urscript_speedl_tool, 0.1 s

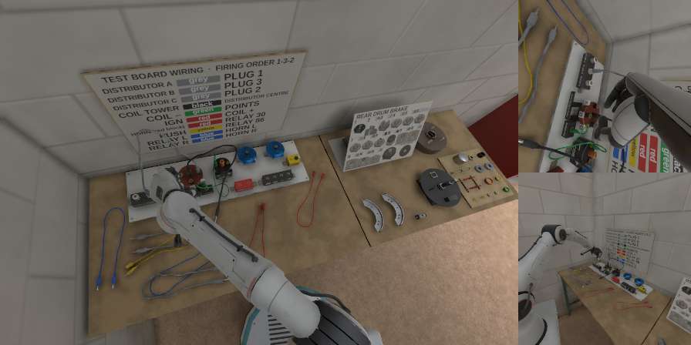R -188 816 323, 30 79 54, -94 14 31, 10, tips 24 44 155, 25 89 156, 9 62 105, -14 57 94, -30 55 85. Base. Camera 989, 10 89 44, 99 -11 0

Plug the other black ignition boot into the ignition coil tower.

speedl(in_tool([-0.018, -0.099, 0.054, 0.05, 0.76, -0.10]), a=5)
rq_move(237)
set_thumb([0.000, 0.000, 0.000])
set_index([0.000, 0.000, 0.000])
set_middle([0.000, 0.000, 0.000])
set_ring([0.000, 0.000, 0.000])
set_little([0.000, 0.000, 0.000])
set_base([0.000, 0.000, 0.00])
